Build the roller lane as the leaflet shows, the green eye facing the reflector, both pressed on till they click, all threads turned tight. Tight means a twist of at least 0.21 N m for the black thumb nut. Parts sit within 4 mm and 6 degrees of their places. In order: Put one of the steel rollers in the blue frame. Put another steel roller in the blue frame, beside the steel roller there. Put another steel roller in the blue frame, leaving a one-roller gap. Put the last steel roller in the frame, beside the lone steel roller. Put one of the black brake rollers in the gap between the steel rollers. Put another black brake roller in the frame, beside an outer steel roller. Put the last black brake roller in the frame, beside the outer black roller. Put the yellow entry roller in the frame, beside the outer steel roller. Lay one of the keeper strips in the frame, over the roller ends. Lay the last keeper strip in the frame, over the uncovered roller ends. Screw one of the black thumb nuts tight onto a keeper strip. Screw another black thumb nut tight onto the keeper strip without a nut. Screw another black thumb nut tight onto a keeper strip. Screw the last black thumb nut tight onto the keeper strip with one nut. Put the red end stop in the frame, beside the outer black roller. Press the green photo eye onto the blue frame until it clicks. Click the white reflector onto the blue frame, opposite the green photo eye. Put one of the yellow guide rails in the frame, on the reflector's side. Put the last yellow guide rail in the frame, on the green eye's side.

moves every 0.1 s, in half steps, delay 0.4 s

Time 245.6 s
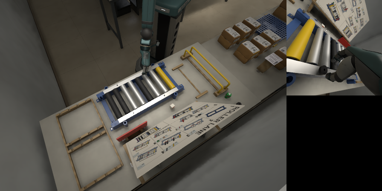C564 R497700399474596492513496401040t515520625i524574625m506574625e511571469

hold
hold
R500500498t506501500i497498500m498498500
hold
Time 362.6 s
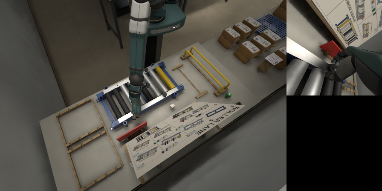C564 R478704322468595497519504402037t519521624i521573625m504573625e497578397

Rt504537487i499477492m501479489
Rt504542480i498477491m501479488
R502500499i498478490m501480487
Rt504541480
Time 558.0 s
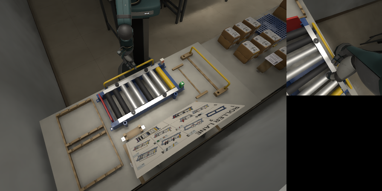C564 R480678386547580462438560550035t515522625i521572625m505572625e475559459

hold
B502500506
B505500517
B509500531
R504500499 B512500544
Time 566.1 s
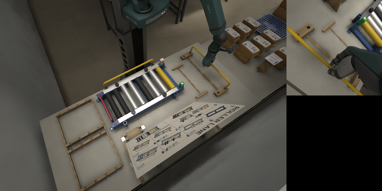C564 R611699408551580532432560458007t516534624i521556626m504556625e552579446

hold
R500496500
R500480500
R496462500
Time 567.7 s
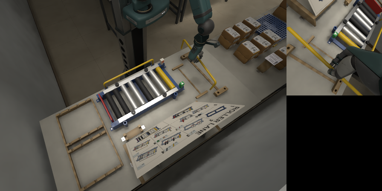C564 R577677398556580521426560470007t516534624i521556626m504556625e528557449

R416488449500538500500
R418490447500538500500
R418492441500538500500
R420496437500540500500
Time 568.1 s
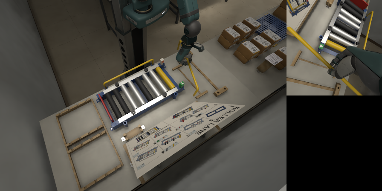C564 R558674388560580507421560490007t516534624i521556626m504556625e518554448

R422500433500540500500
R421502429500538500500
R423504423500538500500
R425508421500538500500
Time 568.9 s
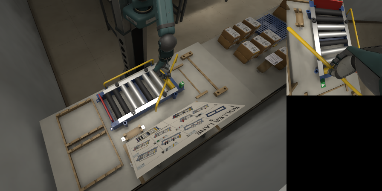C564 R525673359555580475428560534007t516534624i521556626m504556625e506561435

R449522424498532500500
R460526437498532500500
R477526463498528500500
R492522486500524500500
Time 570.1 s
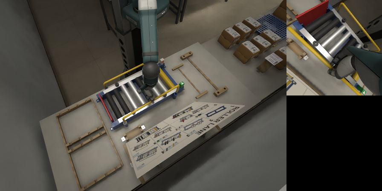C564 R505683331533580450456560567007t516534624i521556626m504556625e499580418

hold
hold
hold
hold
hold
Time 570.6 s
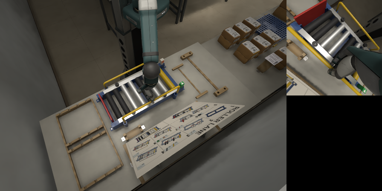C564 R505683331532580449457560568007t516534624i521556626m504556625e499581418

hold
R500500502
R498502502
R498504502
R498506504
R498506504
R498506502500498500500
R498506502
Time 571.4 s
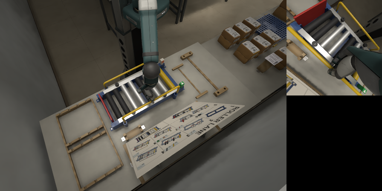C564 R505683331532580449457560567007t516534624i521556626m504556625e499581418

R500508500
R500510500
R500510500
R500508500
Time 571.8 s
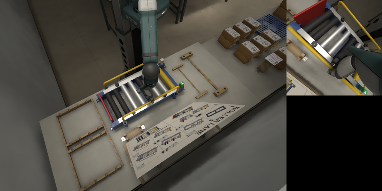C564 R505685332533580449457560567007t516534624i521556626m504556625e499581418

R500506500
hold
hold
R500500502
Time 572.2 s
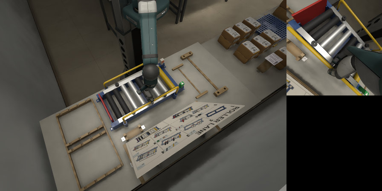C564 R505687332533580449457560567007t516534624i521556626m504556625e499582417

hold
hold
R500498500
hold
R500502500
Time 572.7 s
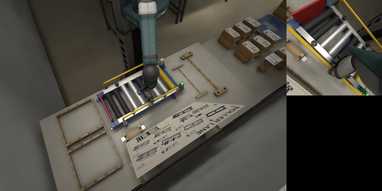C564 R505688332533580449457560567007t516534624i521556626m504556625e499582417

R500506500
hold
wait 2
R500508502
R500516500
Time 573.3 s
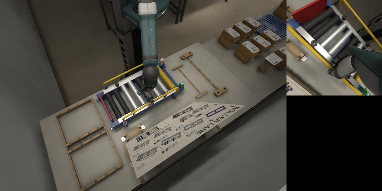C564 R505689332533580449457560567007t516534624i521556626m504556625e499583417

R500520500
R500518498
R500516500
R500514500
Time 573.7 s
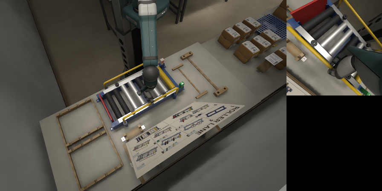C564 R505690332533580449457560567007t516534624i521556626m504556625e499584416

hold
hold
hold
R500500500t501508498i500494498m500496498
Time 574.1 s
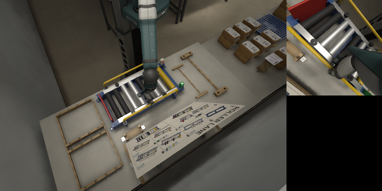C564 R505694332533580449457560567007t516534624i521556626m504556625e499586415

Rt500503499i500498499m500499499
Rt500499500i500501500m500501500
Rt500497500i500503500m500503500
Rt500495500i500505500m500505500
Rt500488500i500514500m500514500
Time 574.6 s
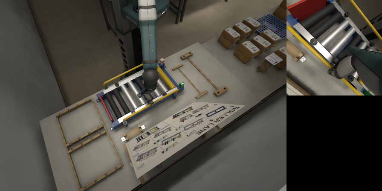C564 R505694332533580449457560567008t516533624i521556626m503556625e499587415

Rt500492500i500512500m500512500
Rt500497500
Ri500502500m501502500
hold
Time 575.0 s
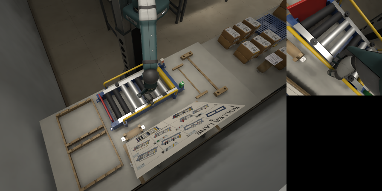C564 R505694332533580449457560567017t515529624i521560626m503560625e499586415

hold
hold
hold
hold
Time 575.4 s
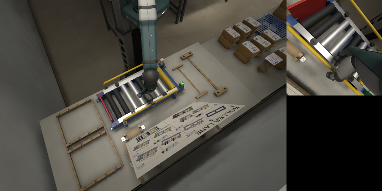C564 R505694332533580449457560567032t515523624i521571626m504571625e499586415

hold
hold
hold
R496480508t500496500i500503500m500503500
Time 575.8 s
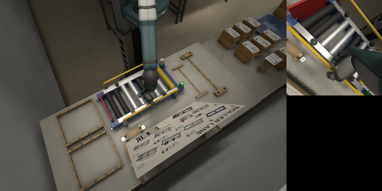C564 R505694332533580449457560567032t515524624i521571626m504571625e499586415

R491456520500502500500t500486500i500514500m500514500
R487432540
R486420561500502500500
R491416580
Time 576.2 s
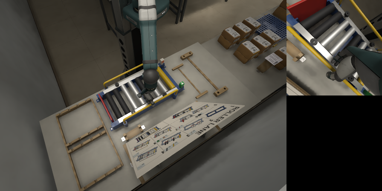C564 R505694332533580449457560567032t515523624i521571626m504571625e499585415

R493418596
R496420602
R496424600
R497438584
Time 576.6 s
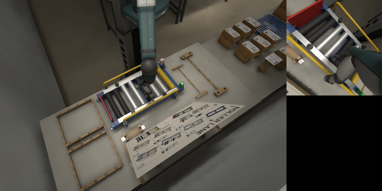C564 R502680341532579448458561567059t515510624i522584626m504584625e498569427

R498452562
R499474534
hold
hold
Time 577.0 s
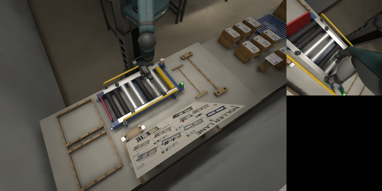C564 R501664362532579448458561567060t515510624i522584626m504585625e497552446

hold
hold
hold
hold
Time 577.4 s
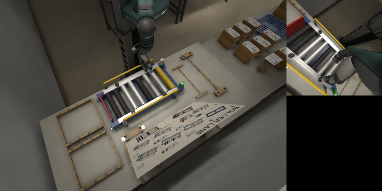C564 R501659368532580448458561568060t515510624i522584626m504585625e497549450

hold
hold
hold
hold
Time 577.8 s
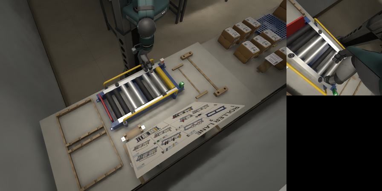C564 R501659368532580449458560568060t515510624i522584626m504585625e497549450

hold
hold
hold
hold
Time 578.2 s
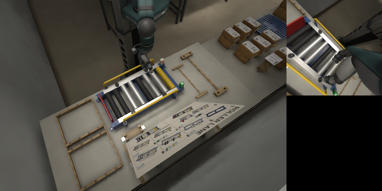C564 R501659368532580449458560568060t515510624i522584626m504585625e497549450

hold
hold
hold
hold
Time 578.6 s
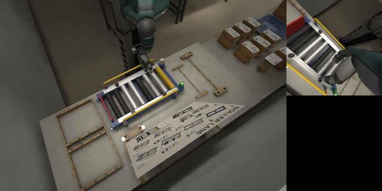C564 R501659368532580449458560568060t515510624i522584626m504585625e497549450

done
